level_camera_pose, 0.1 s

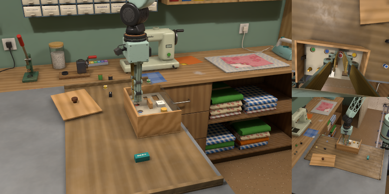R -41 506 1065, 1 100 0, -26 0 97, 20. Camera 622, 0 44 90, 100 0 0
R490627516501600500474500597020

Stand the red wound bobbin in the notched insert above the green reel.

R490628516500600500474500597016
